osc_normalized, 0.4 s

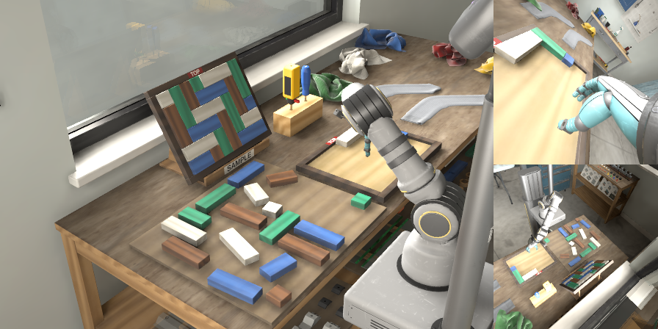R 391 -344 82, 3 -3 -100, -24 -97 2, 52, tips 13 7 105, 17 71 105, 3 72 105. Base. Camera -294 1040 959, 55 -65 -52, -78 -63 -3

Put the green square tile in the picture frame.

[-0.169, 0.543, 0.004, 0.005, 0.017, 0.207, -0.30, 0.000, 0.000, 0.000, 0.000, 0.000, 0.000, 0.000, 0.000, 0.000, 0.000, 0.000, 0.000]
